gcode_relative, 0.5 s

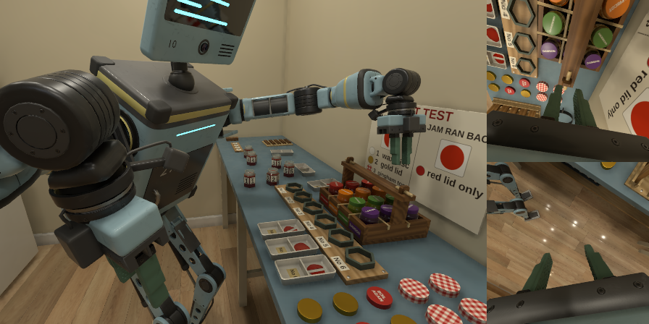R 406 -407 225, 2 19 -98, 99 -10 0, 55. L 686 227 238, 15 -20 -97, 77 63 -1, 20. Base. Camera 637 -559 460, -47 82 -32, 87 49 -1

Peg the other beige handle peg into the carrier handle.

T2 G91 G1 X-0.7 Y1.4 Z0.8 A1.8 B1.6 C0.0 S20.3
